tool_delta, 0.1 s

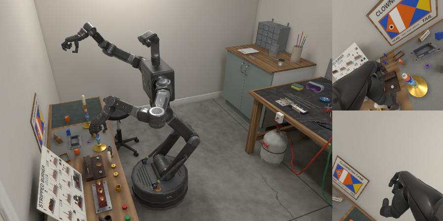R -680 561 1748, -32 90 -29, -78 -42 -45, 22, tips 16 21 106, 17 72 108, 6 43 74, -10 40 66, -22 39 60. L -431 932 1310, -4 100 -3, 86 5 51, 40, tips 18 -13 120, 17 -86 123, 5 -50 100, -10 -41 65, -22 -39 59. Base. Camera 1943, -1 51 86, 100 1 0

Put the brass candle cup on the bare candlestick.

R500500500500500500501i500500500m500500499l500500500 L500500500500500500556t498525503i505483502m501446525r500501501l501500499 B500500500
